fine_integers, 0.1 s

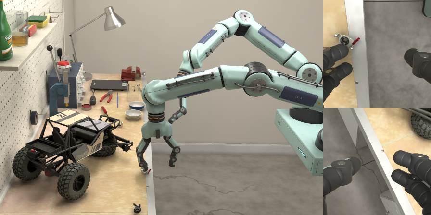R 733 -51 138, 43 45 -79, 86 -48 19, 45, tips 0 -35 177, 15 32 178, -15 33 178. L 771 222 55, -8 2 -100, -100 -5 8, 78, tips 0 51 177, 15 -50 178, -15 -49 178. Camera 874 1725 860, -7 -93 -36, -100 5 4
73341,-5091,13805,-23930,-15080,-9480,4470,0,-3457,17702,1517,3221,17777,-1517,3306,17828,77113,22225,5526,22435,-21386,-1075,7846,0,5114,17665,1517,-5014,17798,-1517,-4948,17795

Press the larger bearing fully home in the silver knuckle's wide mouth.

73342,-5100,13749,-23935,-15073,-9482,4536,0,-3452,17708,1517,3257,17785,-1517,3296,17835,76740,21344,5826,24545,-18752,-980,7843,0,5123,17685,1517,-5060,17796,-1517,-4956,17844
